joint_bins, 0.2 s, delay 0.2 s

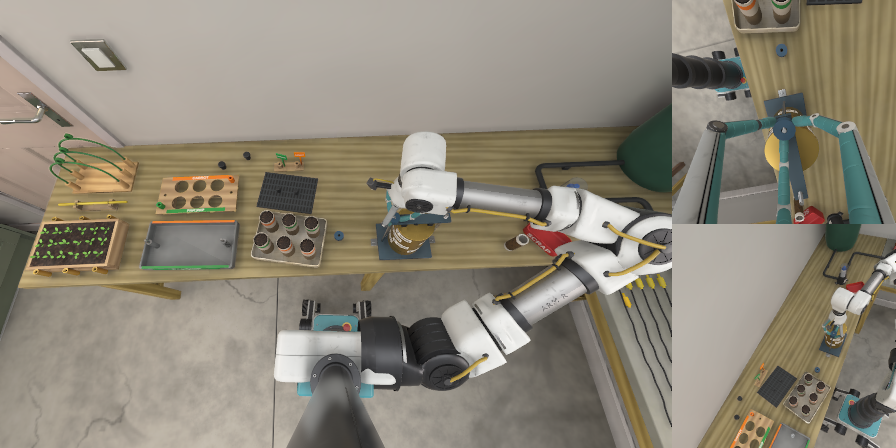R joints 136 53 -102 138 124 -88 119, 377 -160 232, 0 0 -100, 78 -62 0, 27, tips 0 -19 198, 18 10 199, -18 10 199. Torso joints 336. Base. Camera 73 -6 961, 36 1 -93, 2 -100 0

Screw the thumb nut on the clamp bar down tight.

130 128 125 129 128 129 153 18 128 128 128 128 128 128 128 128 128 128 128 128 128
